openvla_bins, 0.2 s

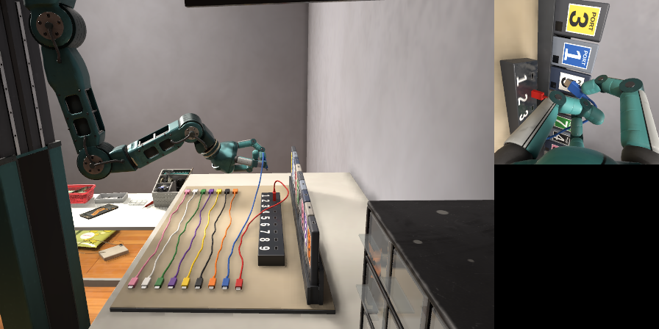R 54 -3 1115, 97 18 18, 25 -78 -57, 27, tips 0 30 107, 15 8 136, -16 9 136. Base. Camera 436, -3 -96 -27

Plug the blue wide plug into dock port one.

134 141 128 90 130 145 20 128 128 128 128 128 128 128 128 128 128 128 128
